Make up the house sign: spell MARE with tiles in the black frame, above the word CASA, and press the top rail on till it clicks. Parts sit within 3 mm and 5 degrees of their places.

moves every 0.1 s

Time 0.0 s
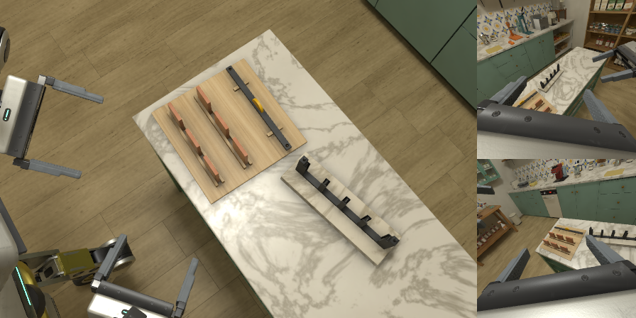C572 R468672269526541588595507468110e488700182 L443654310590540483470529409110e375680370

hold
B505500496
B516500484
B531499469
B545498457
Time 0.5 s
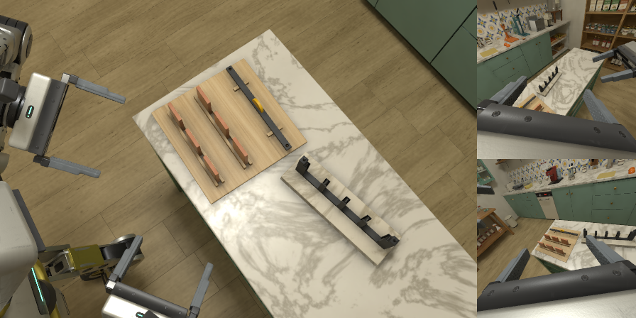C572 R477672267532540586592507462110e491700180 L455653310589540478465529411110e387680373

R503501500 L504501500 B554498449
B557498446
B554497448
B546498455
B534499467
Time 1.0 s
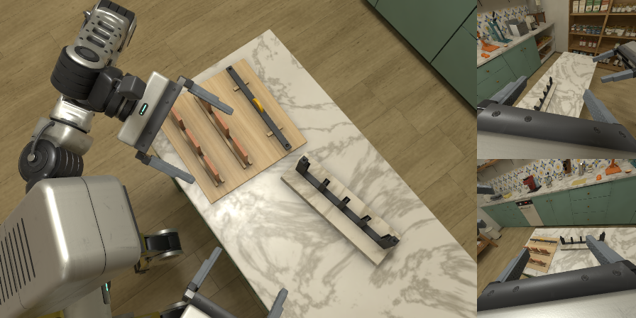C572 R507672260547541579584507446110e504700171 L493654305583540462449529419110e437680380

L497499500 B519499482
R497499501 L496499501 B505499497
B498500511
B498500523
B500500535
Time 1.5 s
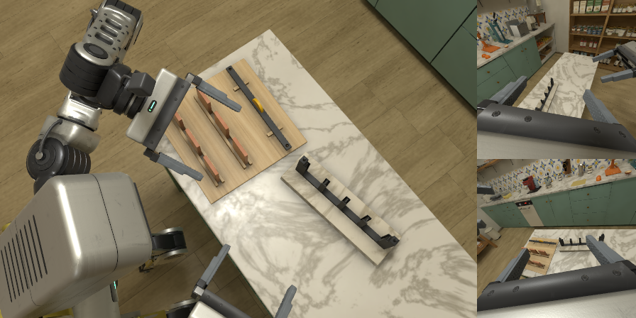C572 R508672263545541580585507448110e508700172 L493653308584540464451529418110e441680381

B501500545
R500500501 B501500554
L499500501 B500500562
B500500570
B500500575
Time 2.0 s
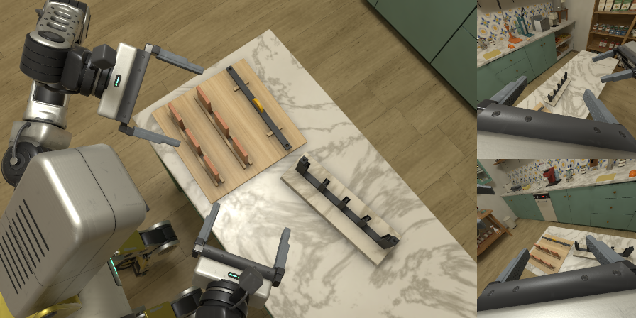C572 R505672284526541588595507469110e524700194 L480654324590540484471529409110e415680383

L499500500 B500500577
B500500578
B500500578
B500500576
B500500572
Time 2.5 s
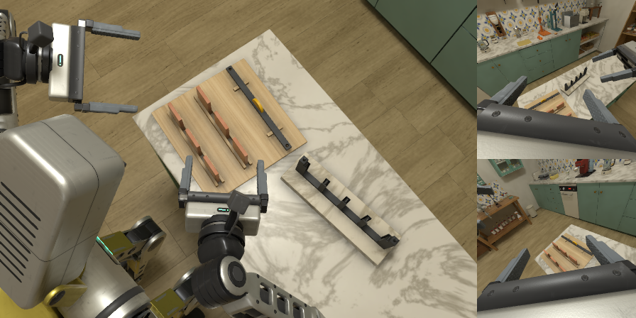C572 R493672308499541591600507497110e537700227 L457654340591540510498529404110e378680378

B500500566
B500500558
B500500549
L501500500 B500500539
B500500528
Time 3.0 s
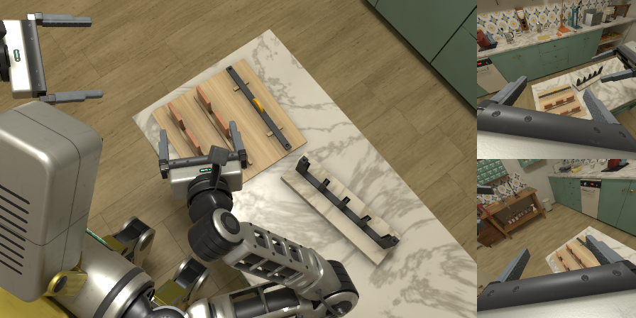C572 R482672322482541590598507516110e541700253 L441654346588540527516529406110e354680368

B500500516
R501500499 L501500500
hold
hold
hold
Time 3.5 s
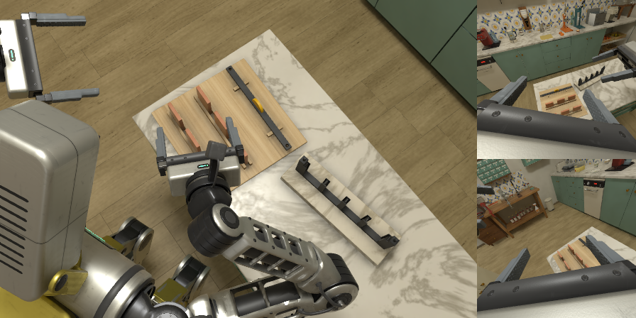C572 R481672322481541589598507518110e541700256 L440654346587540529518529406110e351680366

R499508508498499499494
R498518517497497498484
R497527526495496497500
R496533532493495496489
R495537536493494496500
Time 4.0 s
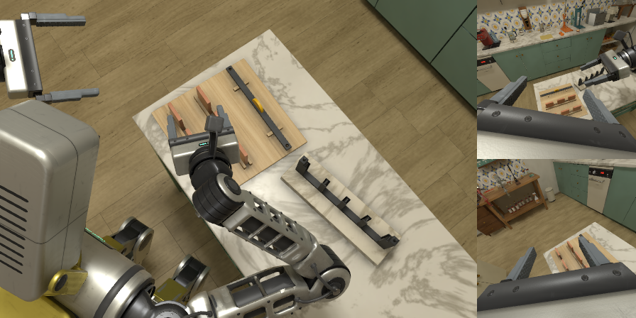C572 R480685335477549584597504524083e539705261 L440654346587540529518529406110e351680366

R496539537493494496489
R496539537493494496500
R496539537492494496489
R496539537492494495500
R496539537493494495489
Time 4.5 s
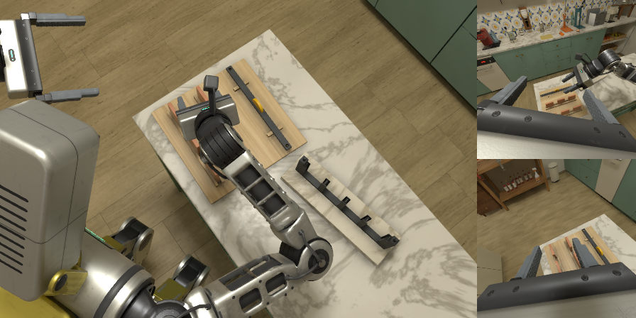C572 R478706355472563573594501535050e533713270 L440654346587540529518529406110e351680366

R496539536493494496500
R497540535493494496489
R497542533493494495500
R497544531493494495497
R497545528492495496500
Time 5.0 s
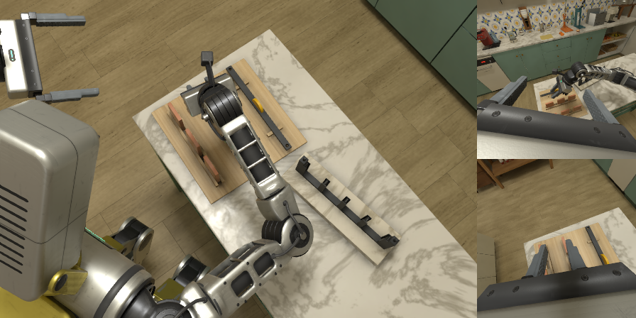C572 R477729373470574560589500545036e525717280 L440654346587540529518529406110e351680366

R497547525492495496500
R498547520493494496500
R499543516494494496500
R500533511495496497500
R500522506497498498500
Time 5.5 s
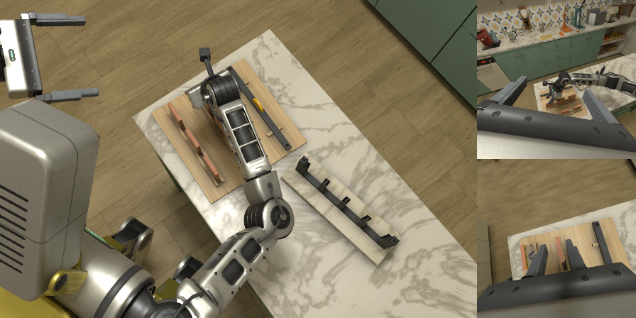C572 R476750381470583547585500553036e516720288 L440654346587540529518529406110e351680366

R500511502499499499500
hold
hold
hold
hold
R499508502
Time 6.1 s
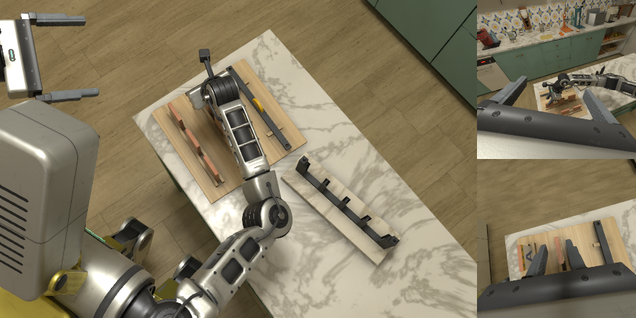C572 R476752382470583547584500554036e515721289 L440654346587540529518529406110e351680366

R499516502
R499523501500499500500
R500524501
R500521501
R499515500
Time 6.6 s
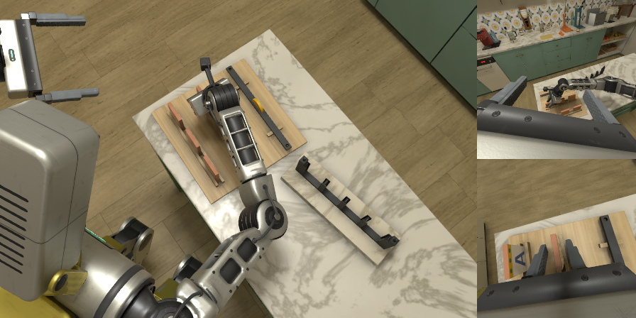C572 R475764382470583546584500555036e513725288 L440654346587540529518529406110e351680366

R500508500
hold
hold
R500500500499500500464
hold
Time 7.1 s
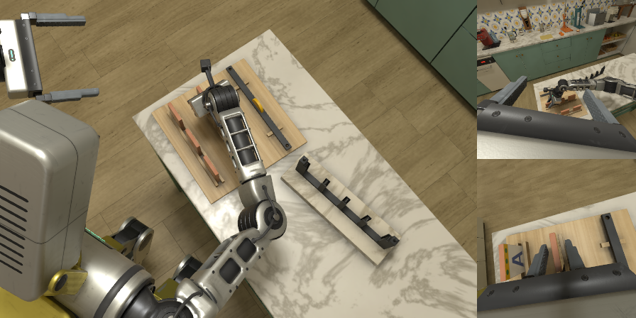C572 R475765382470583546584500555018e512726288 L440654346587540529518529406110e351680366

hold
hold
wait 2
R500488500
R500475500
R500461500
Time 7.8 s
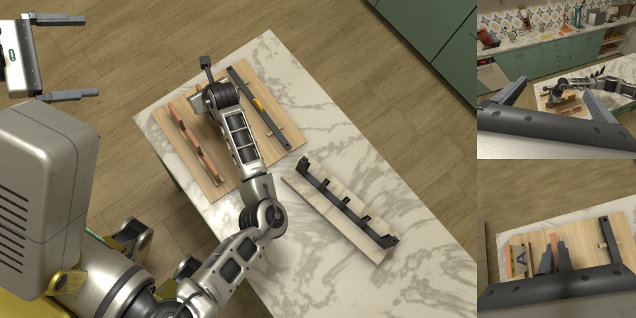C572 R475760383470583546584500555009e513724289 L440654346587540529518529406110e351680366

R501453499
R502447498
R507448495
R518460485500499500500e515486492
R531473474500498500500e523496480
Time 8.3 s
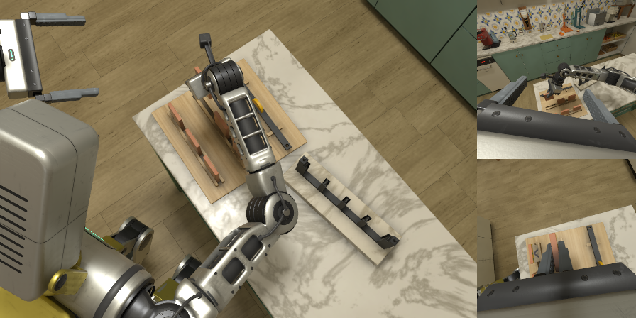C572 R479735379470583546584500555009e518712289 L440654347587540529518529406110e351680366

R539488468500498500500
R541496466500497500500
R542501465
R543501465500498500500
R543501465500497500500
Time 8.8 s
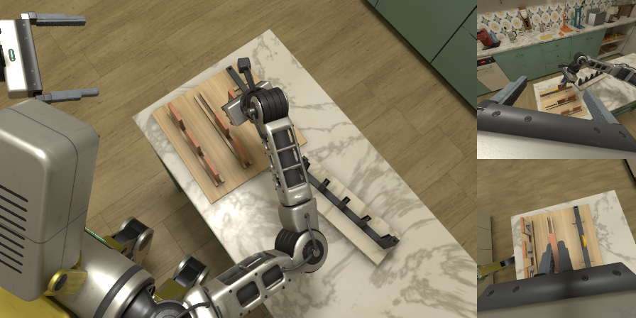C572 R500731361468583545582499558009e532714271 L440654346587540529518529406110e351680366

R542501465499497500500
R542500465499497500500
R542500465
R542500465500498500500
R542500465500497500500
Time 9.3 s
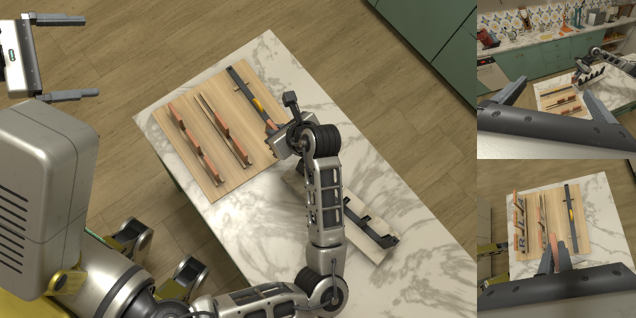C572 R523732341466583544579500562009e540714251 L440654346587540529518529406110e351680366

R542500466500497500500
R542500466500498500500
R542500465499498500500
R543500465499498500500
R543500465500498500500
